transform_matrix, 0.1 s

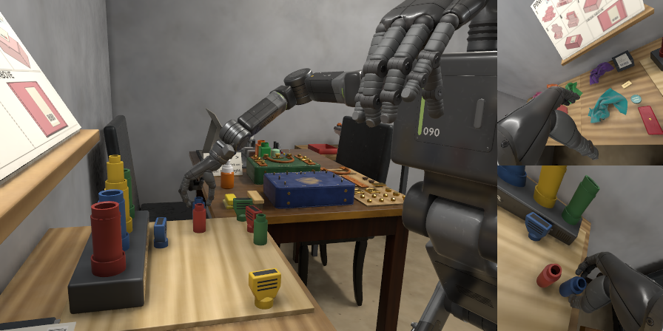R 359 -559 79, 0 0 -100, 87 -50 0, 40, tips 15 19 125, 24 74 125, 7 74 125, -10 40 66, -22 39 60. L 467 159 406, 0 0 -100, -100 0 0, 96, tips 15 12 123, 21 -106 124, 4 -106 125, -13 -107 122, -28 -104 102. Base. Camera 821 406 434, -54 -81 -22, -84 55 2
right matrix: 0.501 0.865 0.000 0.359 0.865 -0.501 0.003 -0.559 0.002 -0.002 -1.000 0.079; gripper: 0.040; thumb: 0.015 0.019 0.125; index: 0.024 0.074 0.125; middle: 0.007 0.074 0.125; ring: -0.010 0.040 0.066; little: -0.022 0.039 0.060
left matrix: 0.000 -1.000 0.000 0.467 -1.000 0.000 0.001 0.159 -0.001 0.000 -1.000 0.406; gripper: 0.096; thumb: 0.015 0.012 0.123; index: 0.021 -0.106 0.124; middle: 0.004 -0.106 0.125; ring: -0.013 -0.107 0.122; little: -0.028 -0.104 0.102
base: 0.000 0.000 0.000

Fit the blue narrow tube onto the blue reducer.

right matrix: 0.501 0.866 0.001 0.359 0.866 -0.501 0.002 -0.559 0.003 0.000 -1.000 0.075; gripper: 0.033; thumb: 0.015 0.023 0.125; index: 0.024 0.070 0.125; middle: 0.007 0.069 0.125; little: -0.021 0.039 0.060
